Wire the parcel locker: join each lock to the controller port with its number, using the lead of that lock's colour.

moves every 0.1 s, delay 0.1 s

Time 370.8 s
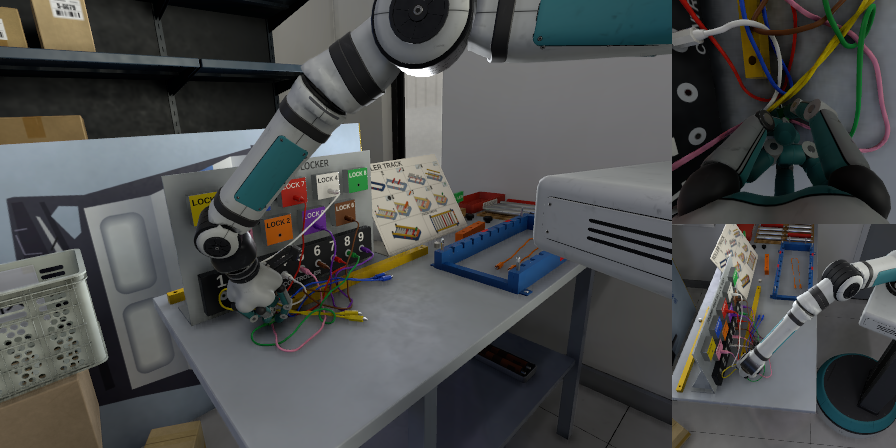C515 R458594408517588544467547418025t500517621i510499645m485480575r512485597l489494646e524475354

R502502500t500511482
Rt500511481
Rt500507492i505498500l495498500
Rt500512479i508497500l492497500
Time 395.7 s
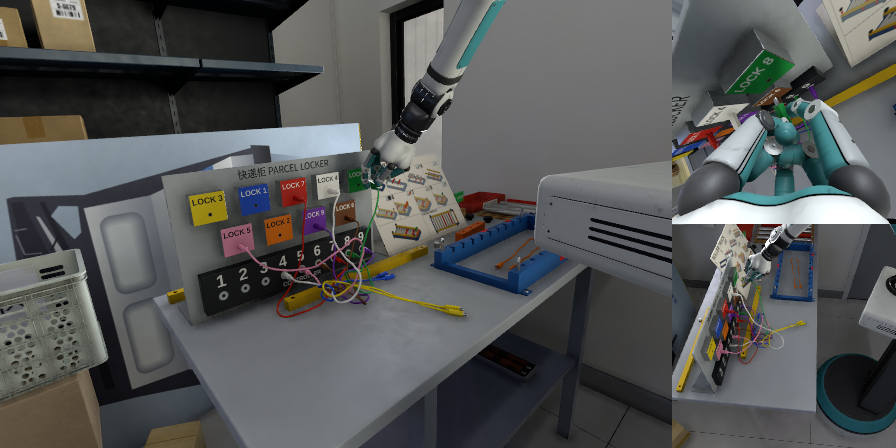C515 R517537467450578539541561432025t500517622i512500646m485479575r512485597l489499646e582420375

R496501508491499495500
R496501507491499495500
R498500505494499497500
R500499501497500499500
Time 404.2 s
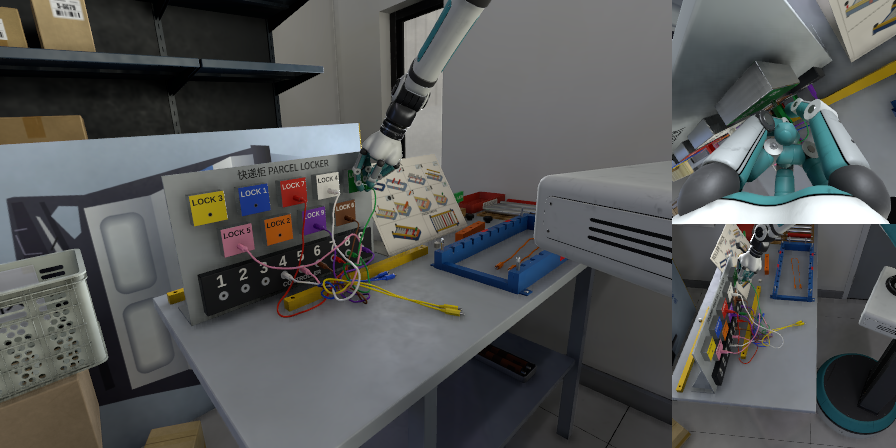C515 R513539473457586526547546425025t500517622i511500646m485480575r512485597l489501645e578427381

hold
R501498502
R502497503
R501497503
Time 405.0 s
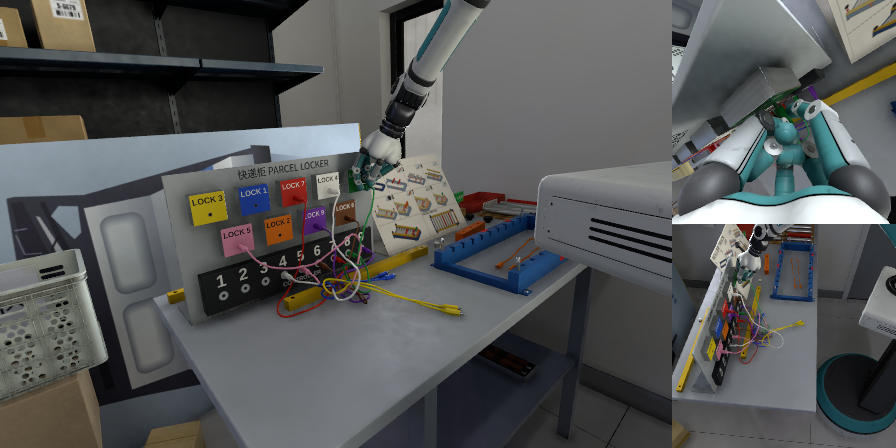C515 R513539474457587525547546425025t500517622i511501645m485479575r512485597l489502645e578428382

hold
R501496502
R503493504
R502495503
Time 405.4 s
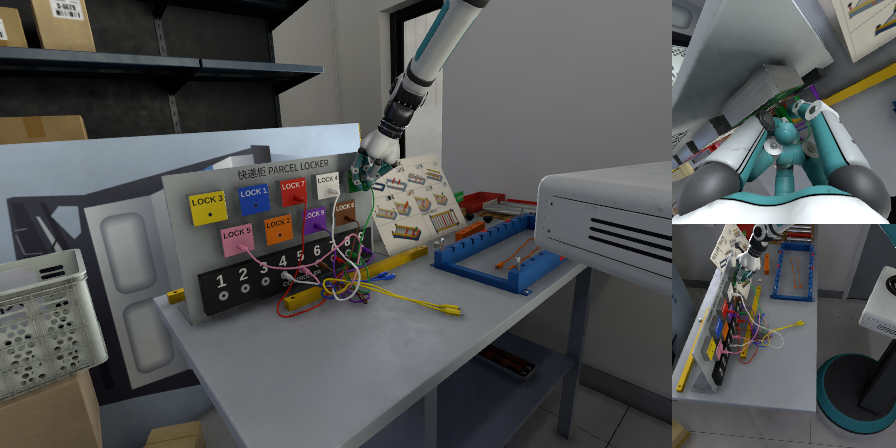C515 R512539474457587526547546425025t500517622i511502645m485480575r512485597l489502645e578428382

R501499502
R501499502
hold
R501496501
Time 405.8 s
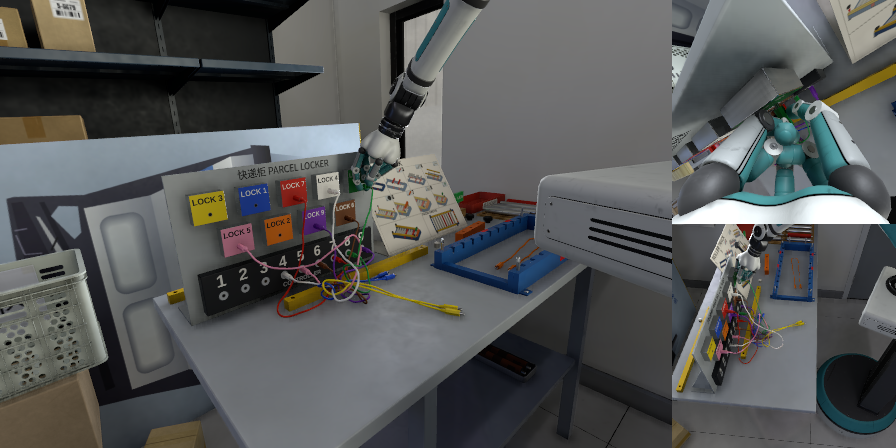C515 R512539474457587525547546425025t500516623i511502645m485479575r512485597l489503645e578428382

R501495501
R501495501
hold
hold
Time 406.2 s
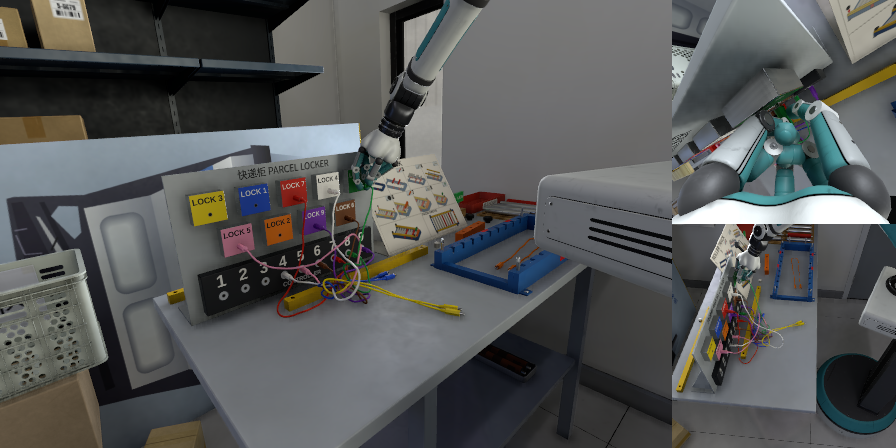C515 R512538474457587525547546425025t500517622i511502645m485479575r512485597l489503645e578428382

R501494503
R500492504
hold
hold
R501497502
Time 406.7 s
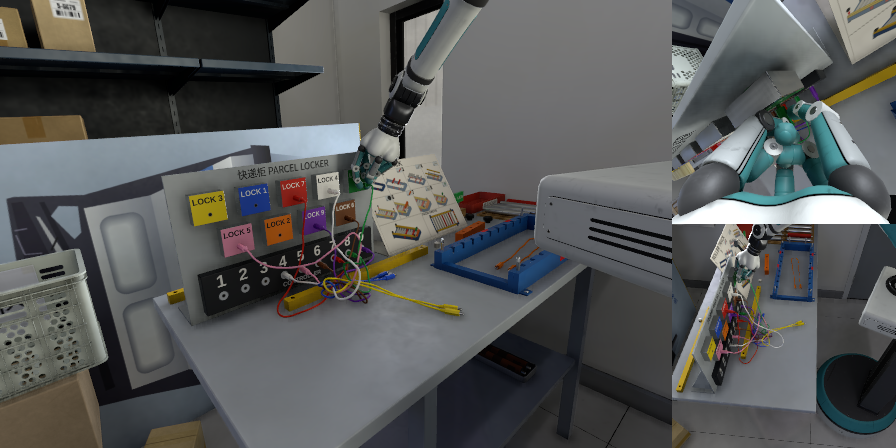C515 R512538475457587525547545425025t500517621i511504645m485480575r512485597l489504645e578428382

R501499502
R501499502
hold
R501496502
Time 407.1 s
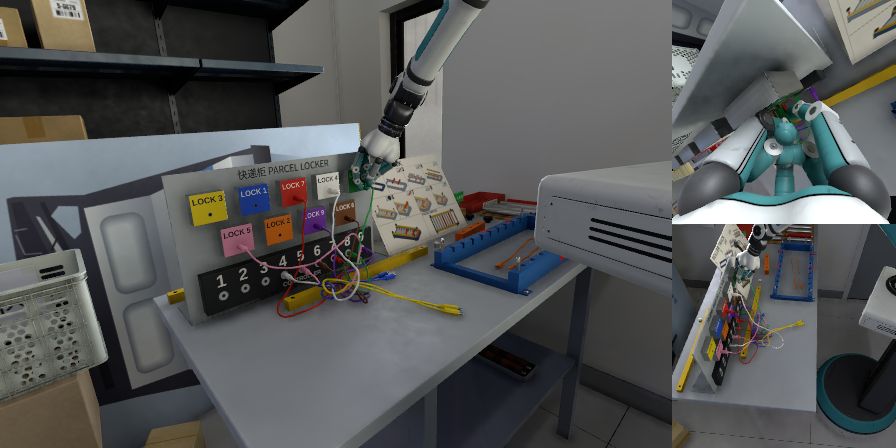C515 R512538475457587525547545425025t500517622i511503645m485480575r512485597l489504645e578428382

R501494502
hold
hold
hold
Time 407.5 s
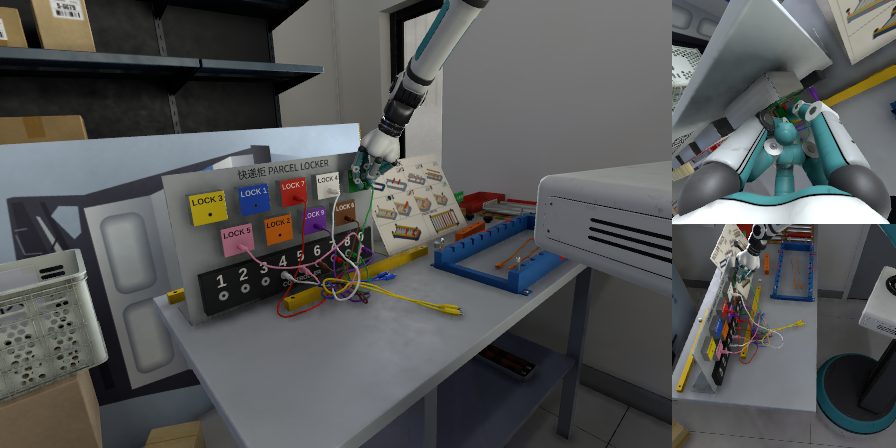C515 R512538475457587525547545425025t500517621i511503645m485480575r512485597l489504645e578428382

hold
Ri508497500m502502516l492497500
Rt500511481
Ri508497500l492497500
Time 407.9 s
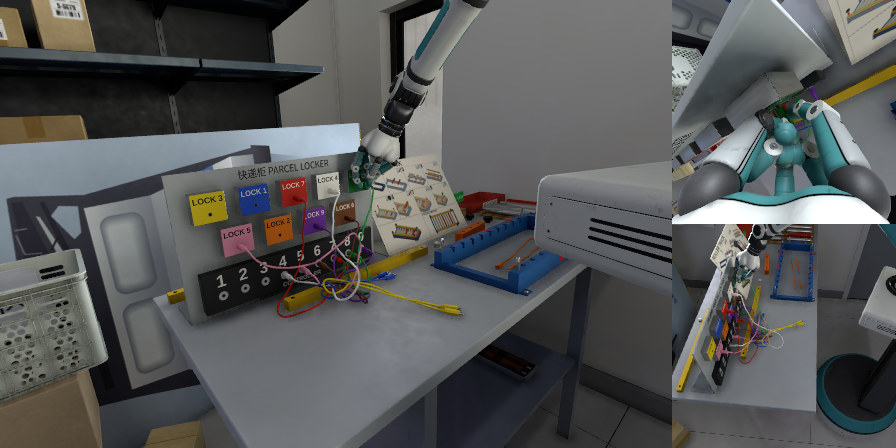C515 R512538475457587526547546425025t500516623i513502645m485479575r512485597l486504645e578428382

Ri508497500l492496500
Rt500511483i501496501l499496501
Ri497496502l503495502
Rl505496502
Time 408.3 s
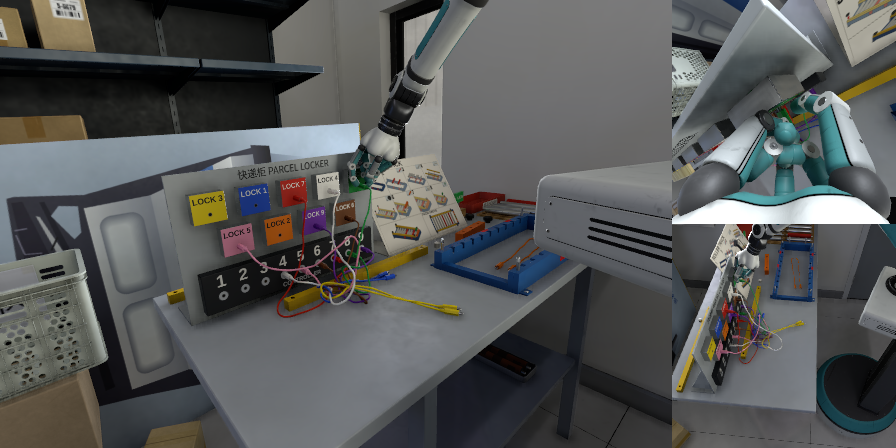C515 R512537475457586526547546425025t500516622i520498645m485479575r512485597l479499645e578428382

Rt500511482i496498501
Rt500511481
Rt500512480
Rt500512480
Rt500511483
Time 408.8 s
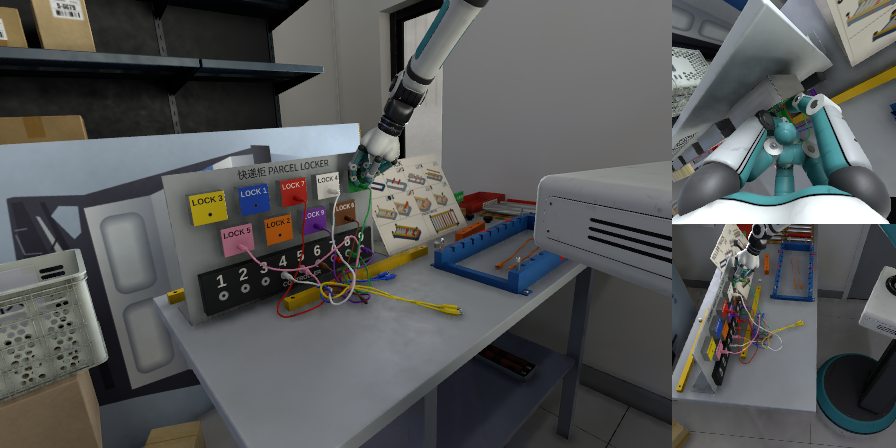C515 R512537475457586526547546425025t500517621i516495647m485479575r512485597l484496647e578428382

R501499498
R503500493503500502500l501499500
R506502488506500503500t500511482
R508502486506501504500t500511481
R507503487506501504500t500512480
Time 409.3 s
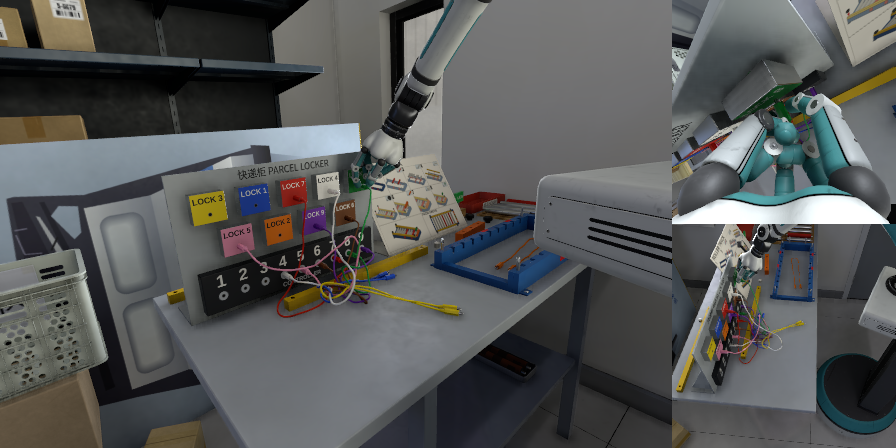C515 R513538472454583531545552427025t500516623i516495647m485479575r512485597l484495647e579426380

R507504487507501504500t500512480
R507503487506501503500t500511483
R506501492504501502500
R503499497
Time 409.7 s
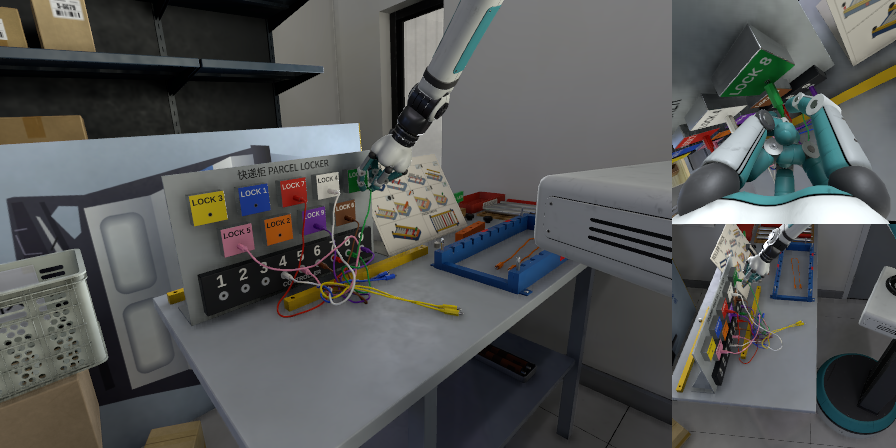C515 R516540467450578538541560431025t500517622i516495647m485479575r512485597l485495647e581422376

R501500499500500500500t500511482
Rt500511481
R501499499t500512480
Rt500512480i492503499l508503499
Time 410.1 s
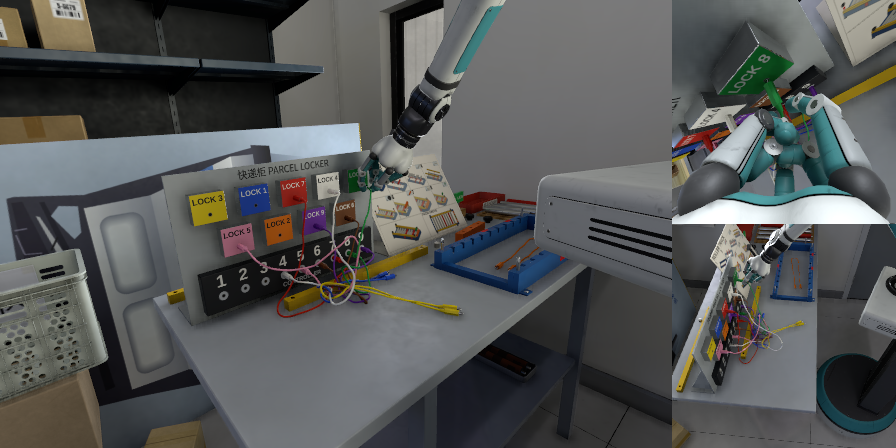C515 R516540467450577539541561432025t500516622i516495647m485479575r512485597l485495647e581422376

Rt500511483
Ri491503498l508503498
Rl505502499
Rt500511482i494501498
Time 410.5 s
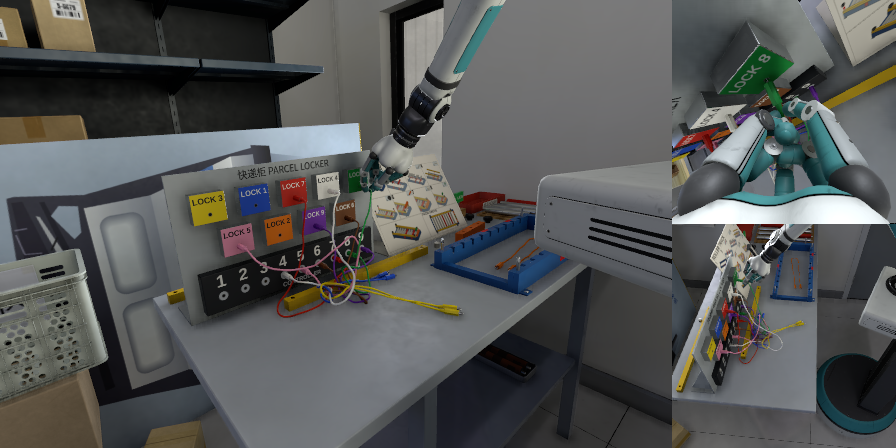C515 R516540467450577539541561432025t500516622i509498647m485479575r512485597l490497647e581422376

Rt500511481i491502496
Rt500512479i488502494
Rt500512480i486502492l504501498
Rt500511483i485502491l508501496
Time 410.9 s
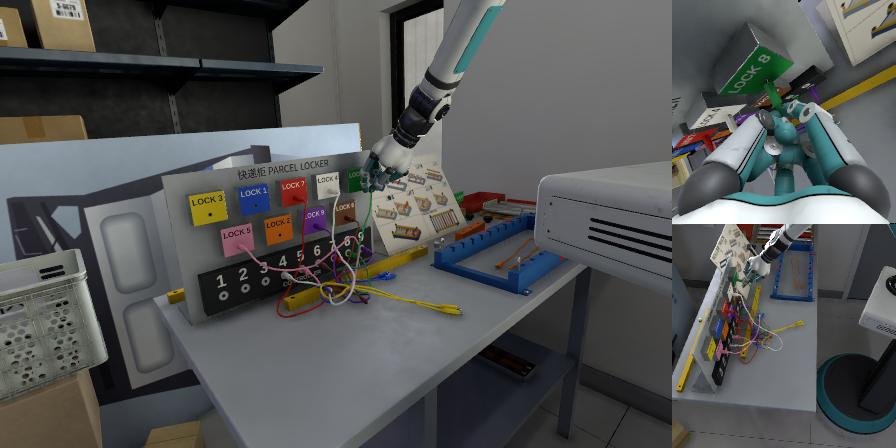C515 R516540467450578539541561432025t500517621i507498646m485479575r512485597l490498647e581422376

Ri486501491l511501494
Ri487500492l514501491
Ri488499493l517501490
Rt500512481i489498493l518501489
R502498500t500512480
R502496503
R501495505
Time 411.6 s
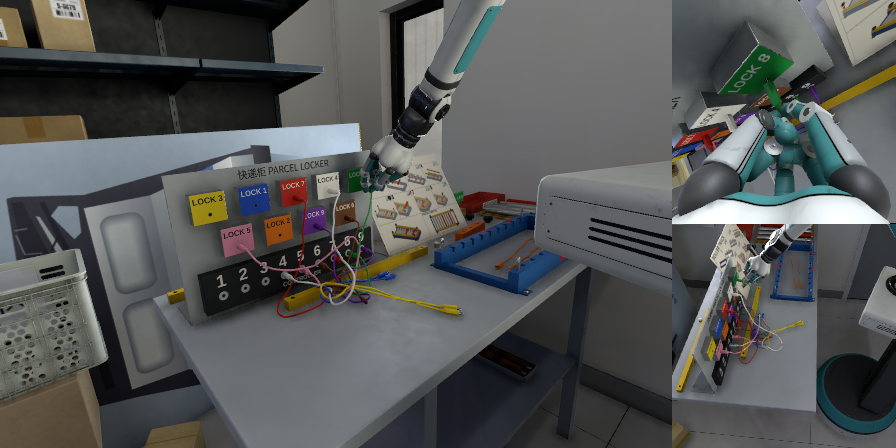C515 R516540467450578539541560432025t500517621i507498646m485479575r512485597l491497647e581422376

R501494507
R500494509t500511483i497498500l505499499
R498494510t500511482i496495500l507497498
R495495509t500511481i494490500l509493497
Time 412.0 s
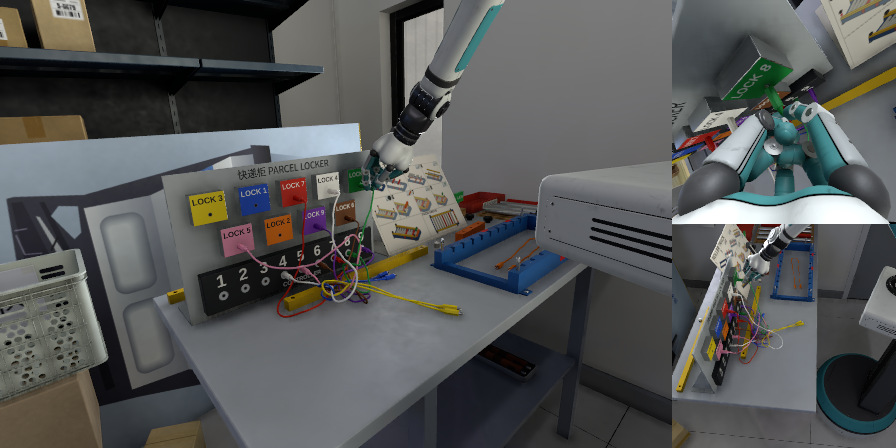C515 R517538469450578539541560431025t500516622i508502645m485479575r512485597l492502646e581422376

R494496508t500512479i491489497l511490495
R495495508i488490495l511490495
R494495510t500511483i486491493l511490494
R493495512
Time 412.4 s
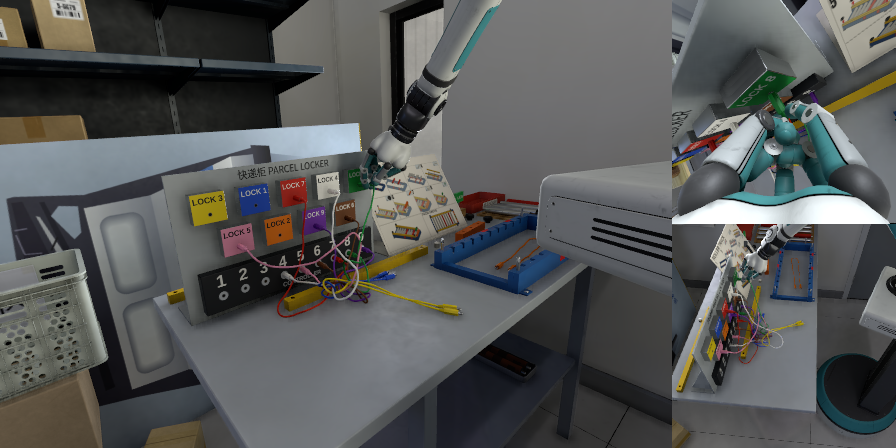C515 R516537471451578538541560431025t500517621i509502647m485479575r512485597l492503645e581423378

R492494513
R491494513t500511482i495489500l504488502
R490494514503501502500t500511481i494488500l505487503
R491495514505501503500t500512480i494488500l506488502
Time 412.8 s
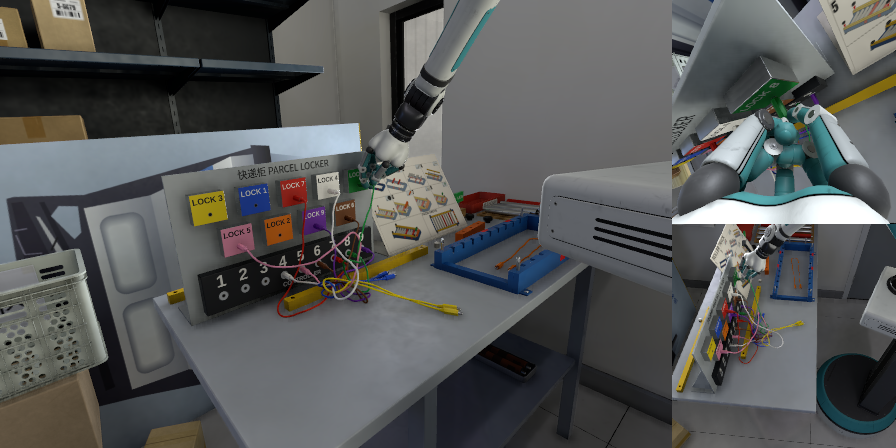C515 R515537473451578538541559431025t500516623i509507645m485479575r512485597l491508644e580424378

R492495513t500512480i495487501l505487502
Rt500511483i496487502l503487502
Ri498487502l502486502
hold
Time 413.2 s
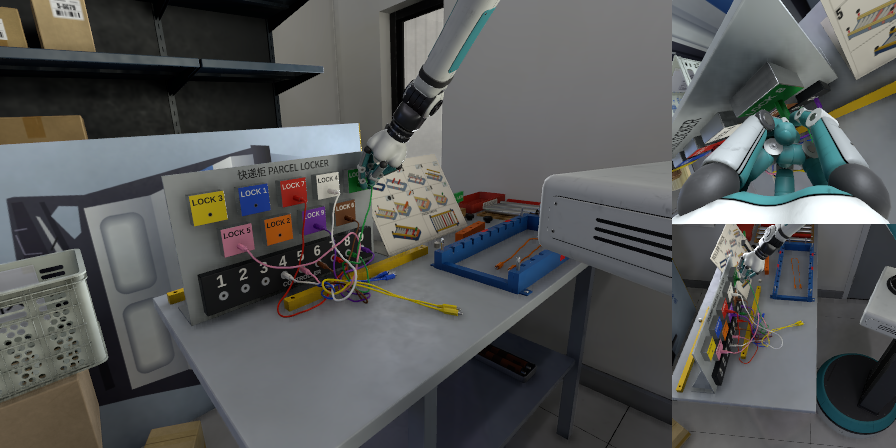C515 R513536474449576540540562432025t500517621i509513644m485479575r512485597l491514644e580424379

hold
R494496511503501502500
R493496513504501503500
R495496510502500501500
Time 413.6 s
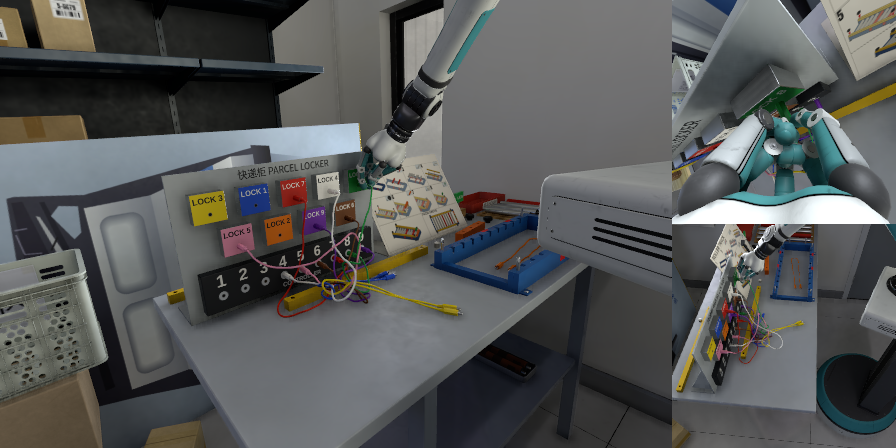C515 R513536474449575541539563433025t500516622i509515642m485479575r512485597l490516643e580424379

R499497504498499498500
R502499500497500498500
R503500498i497487503l503487502
R504499497i498487502l504487500
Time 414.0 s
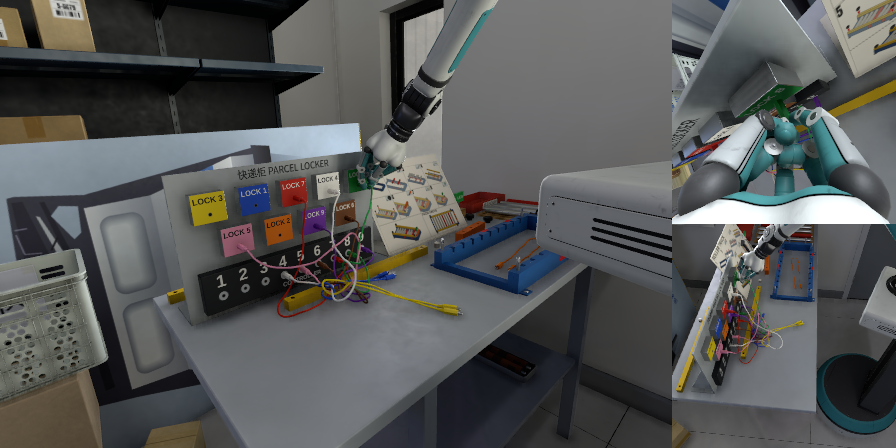C515 R514537473450578538541560431025t500516622i509510644m485479575r512485597l490511645e580424378

R505500495t500511481i497487502l505487499
R505501493t500512479i496487500l507488497
R505501492t500512480i494488498l510489495
R504500493t500511483i491489496l514491494
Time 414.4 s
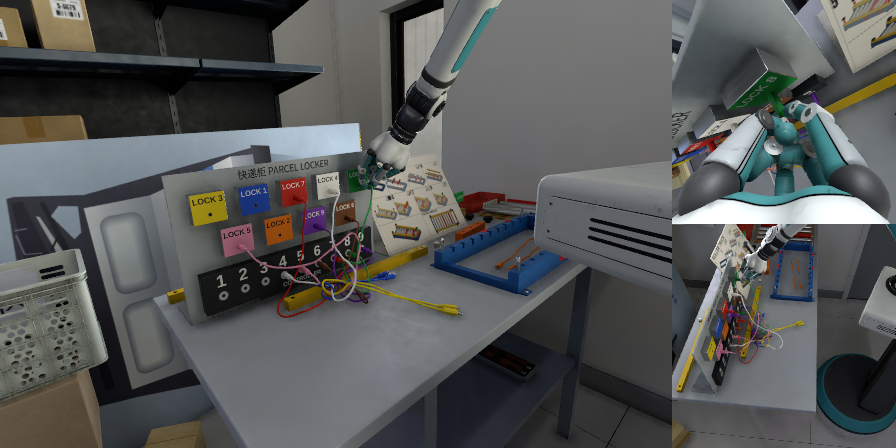C515 R515538471450578539541560431025t500516621i509498647m485479575r512485597l489499647e581423377

hold
hold
Ri496510497l505509498
Rt500509486i497510497r500498500l505511497
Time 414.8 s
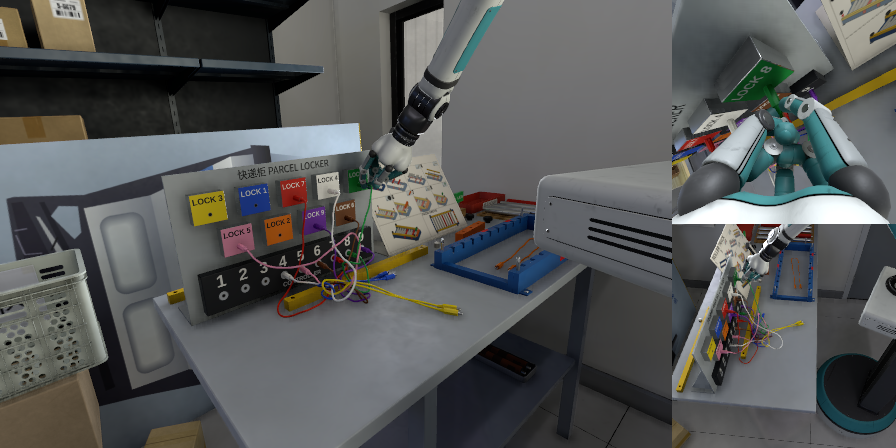C515 R516539469450578539541560431025t500516622i509490648m485479575r512485597l491491647e581422376

Rt500512480i501503499r500498496l500505498
Ri502493499l497496499
Rt500511483i503485500l495488500
Rt500511483i504484500l495484500
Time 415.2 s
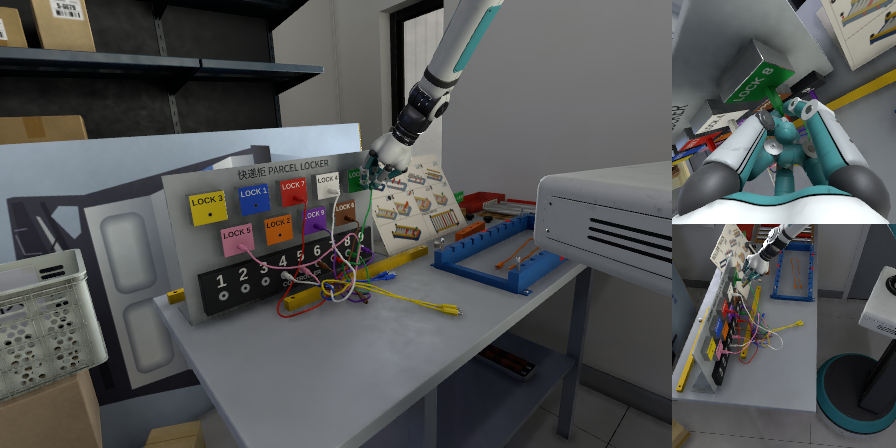C515 R516538470450577539541561432025t500516621i510495647m485479575r512485598l490497647e581422376

Ri502495501l499494500
Ri501505501l500503500
Rt500511481i501510500l500509500
Rt500512479i501509499l499507500
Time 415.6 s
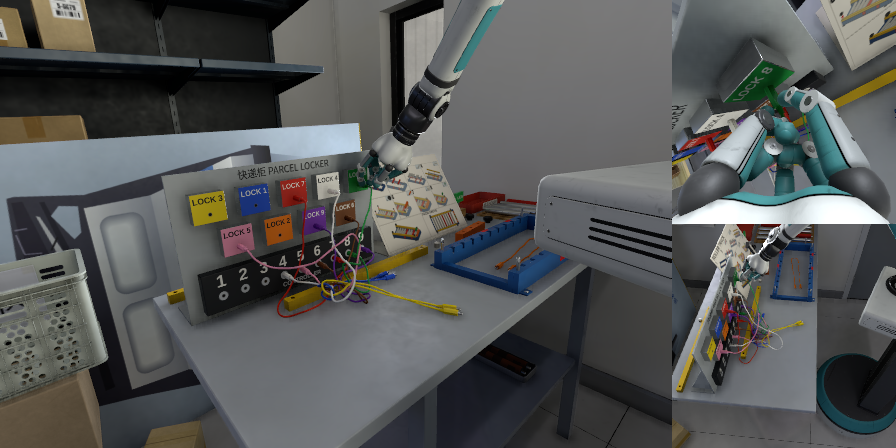C515 R516538469450577539541561432025t500516623i513485648m485479575r512485597l487487647e581422376

Rt500512480i501506499l499505500
Rt500511483l499502500
Ri501502500l499501500
Ri501501500
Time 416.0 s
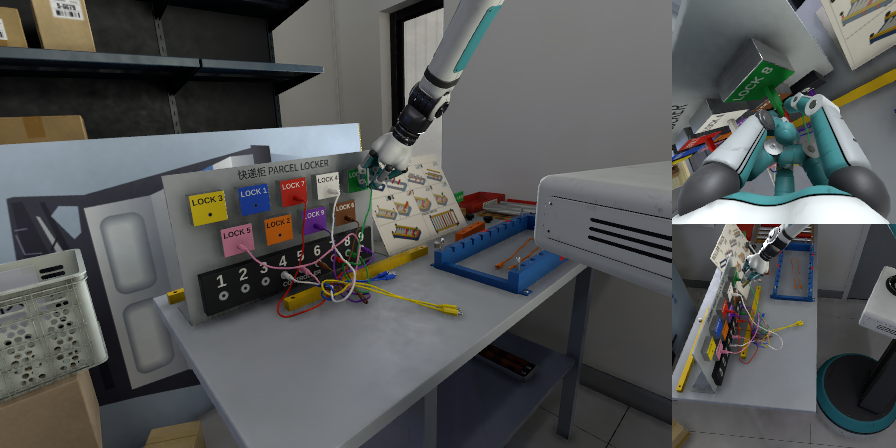C515 R516538469450577539541561432025t500516622i515495647m485479575r512485597l485494647e581422376

Rt500511482
R505493493t500512481
R511483484t500512479
R514481474499506501500t500512480
R514488466497516502500t500511483
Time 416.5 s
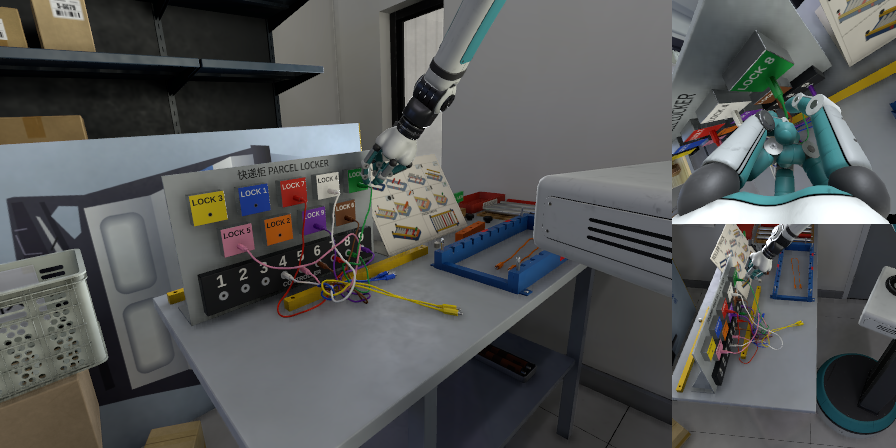C515 R519534465450577540539561431025t500517621i515495647m485479575r512485597l485494647e583419373

R511498468496521503500
R507506475496520502500
R505511480496517501500t500511482
R505511482496515500500t500512481
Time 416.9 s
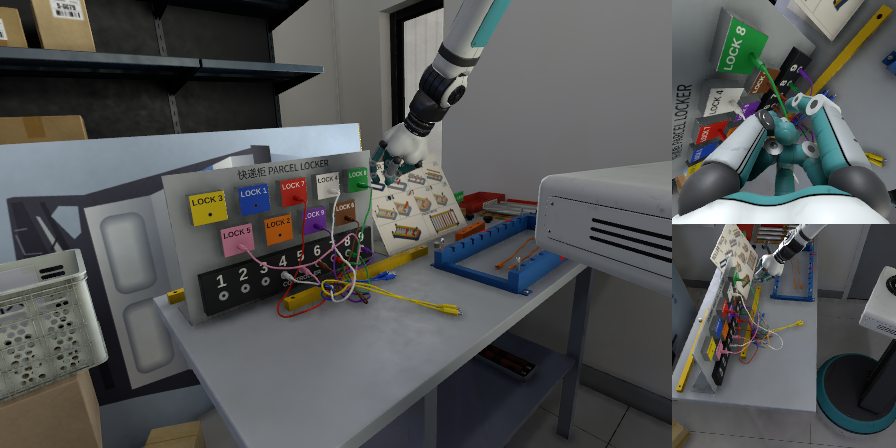C515 R523534453461578548516557420025t500516623i515495647m485479575r512485597l485494647e585412362

R505509485497512500500t500512479
R503506490499509500500t500512480
R502505493500507500500t500511483
R502504494500506500500
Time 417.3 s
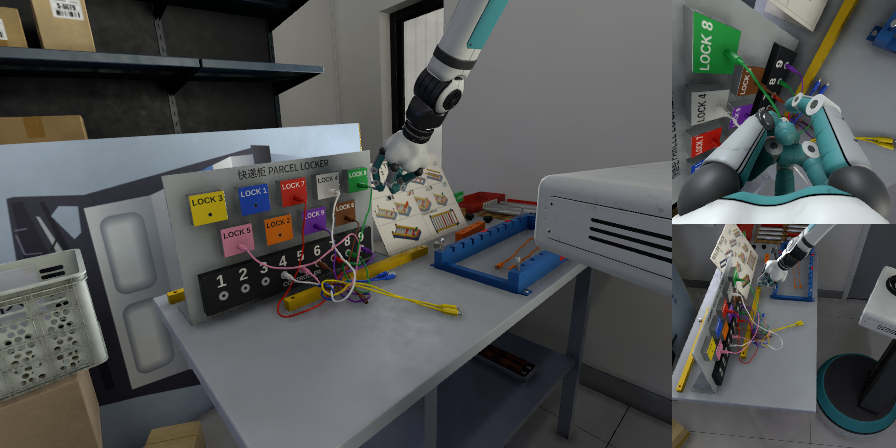C515 R525538448470580551501554416025t500517622i515495647m485479575r512485598l485494647e582411359

R502504494499506501500
R502504493499507500500t500511482
R503504493499507500500t500511481
R502504493499506500500t500512479
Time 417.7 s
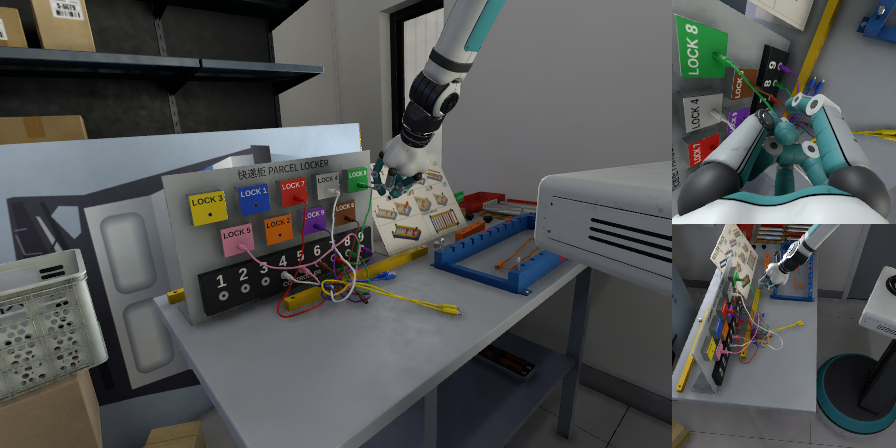C515 R526540446475581553493553416025t500516623i515495647m485479575r512485597l485494647e581412359

R502505492499508500500
R503511485498518499500t500511483
R504516478497527498500
R504518476498529497500
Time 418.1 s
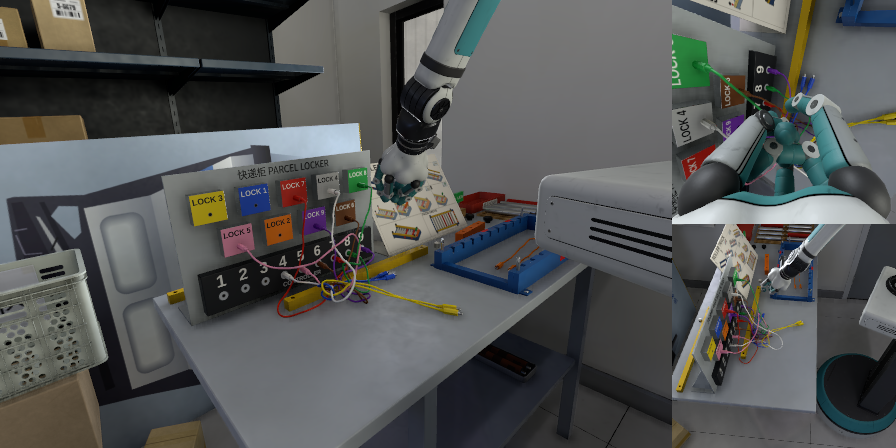C515 R527544441487583555475551418025t500516622i515495647m485479575r512485597l485494647e578412358

R504518478498530496500t500511482
R504517479498530496500t500512481
R504516480499530496500t500512479
R504516481499530495500t500512480
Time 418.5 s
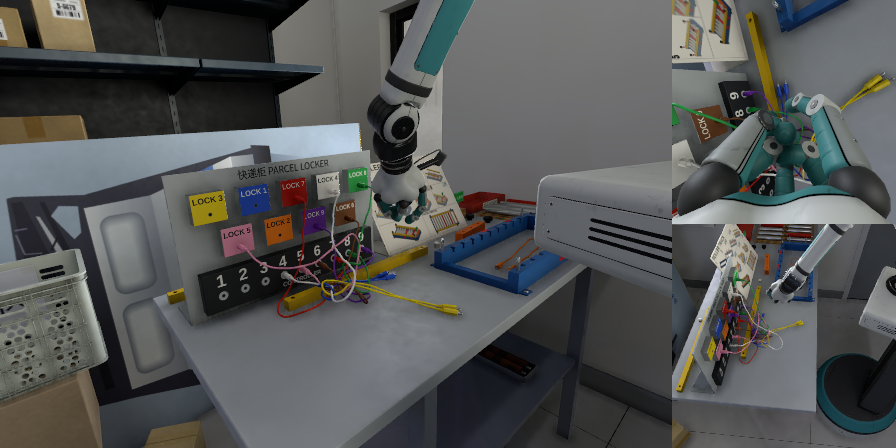C515 R529552431517584552444551435025t500516622i515495647m485479575r512485597l485494647e567417359

R503517482499530495500t500511483
R503518483499530495500
R504518484498529494500
R504519485498529494500t500511482
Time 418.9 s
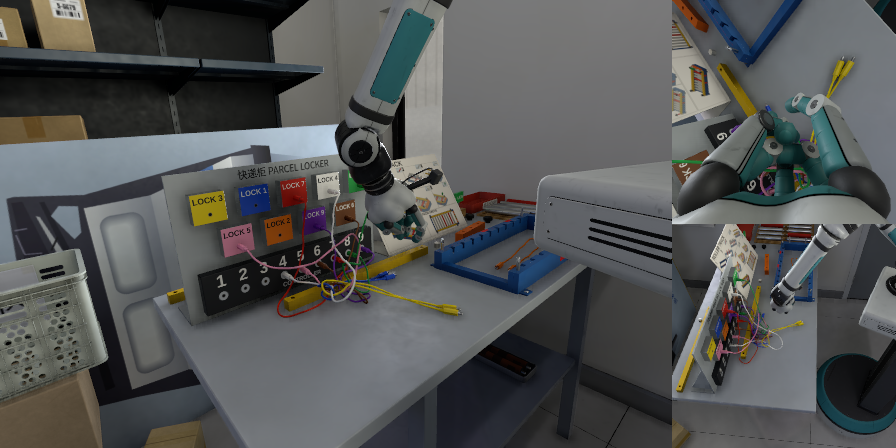C515 R532561422548581533424557470025t500516623i515495647m485479575r512485598l485494647e553430364

R504521487498529494500t500511481
R505524488497529494500t500512479
R505526490496529493500
R506527492495527493500t500511483
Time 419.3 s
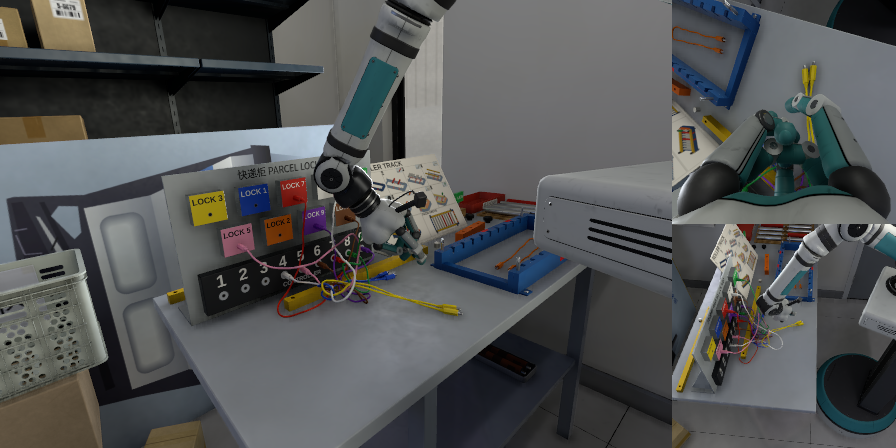C515 R534570416563577509423563499025t500517621i515495647m485479575r512485597l485494647e547441370

R507526494495523495500
R508523496497517496500
R507518497498511497500t500511482
R504510498499505499500t500512481
